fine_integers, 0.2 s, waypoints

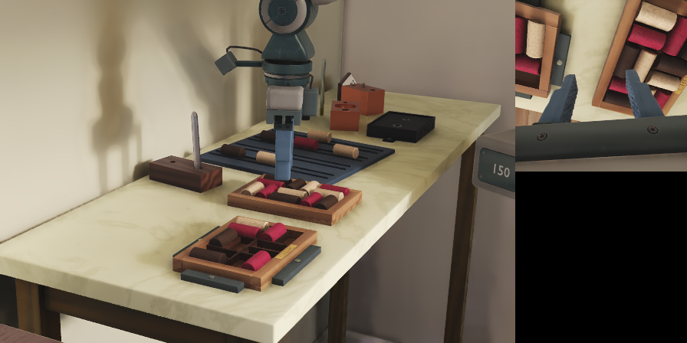R 544 -160 902, 1 0 -100, -65 -76 -1, 51. Base. Camera 1238 738 1248, -56 -77 -30, -81 58 2
54360,-15971,90205,-29434,10869,-63,5064,0,0,0

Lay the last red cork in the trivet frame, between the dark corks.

50498,-20025,90296,-30193,8525,-58,5064,0,0,0
